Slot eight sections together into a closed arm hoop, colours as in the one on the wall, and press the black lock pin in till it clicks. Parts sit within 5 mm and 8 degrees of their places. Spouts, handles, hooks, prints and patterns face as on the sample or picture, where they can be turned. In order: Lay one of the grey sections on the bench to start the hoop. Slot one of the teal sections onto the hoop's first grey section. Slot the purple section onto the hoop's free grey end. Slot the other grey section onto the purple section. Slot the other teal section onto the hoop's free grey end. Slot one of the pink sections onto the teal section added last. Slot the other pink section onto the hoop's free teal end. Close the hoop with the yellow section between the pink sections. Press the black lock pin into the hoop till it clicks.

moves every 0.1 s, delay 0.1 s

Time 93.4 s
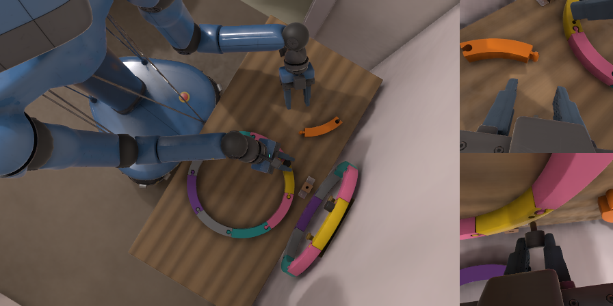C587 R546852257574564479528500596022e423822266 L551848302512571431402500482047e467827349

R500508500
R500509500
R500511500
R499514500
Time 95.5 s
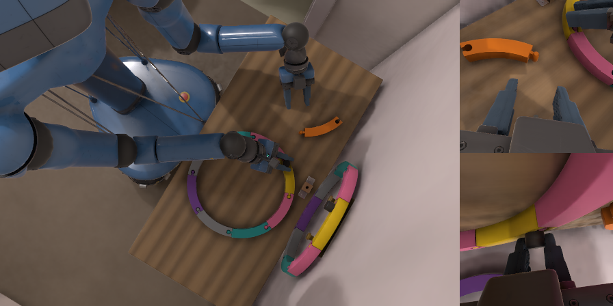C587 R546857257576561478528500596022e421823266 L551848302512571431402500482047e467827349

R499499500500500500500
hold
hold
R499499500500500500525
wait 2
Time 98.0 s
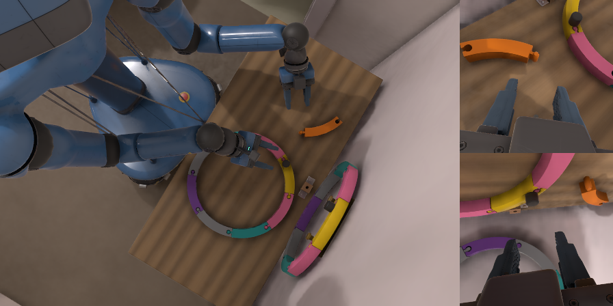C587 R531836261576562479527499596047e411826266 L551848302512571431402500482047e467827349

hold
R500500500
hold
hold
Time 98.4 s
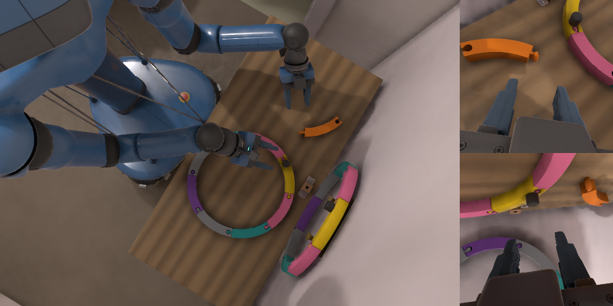C587 R531836261576562479527499596047e411826266 L551848302512571431402500482047e467827349

hold
hold
hold
hold
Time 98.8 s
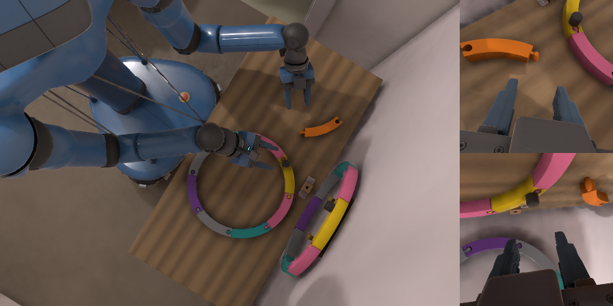C587 R531836261576562479527499596047e411826266 L551848302512571431402500482047e467827349

done
